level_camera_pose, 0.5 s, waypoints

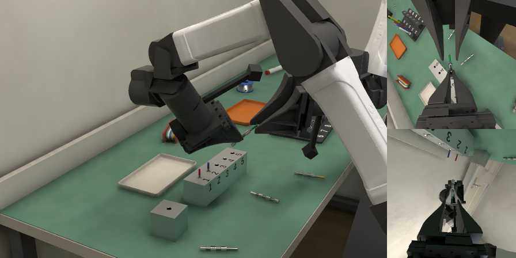R 121 398 965, -97 1 -22, 22 22 -95, 26. L 81 415 958, 43 80 43, 31 31 -90, 7. Camera 1354, 0 39 92, 100 1 0
R530600491403501478522522405026 L520604489543580543531531410007

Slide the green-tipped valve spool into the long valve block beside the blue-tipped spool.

R530599491403500477522522405026 L520604489542580543531531410002
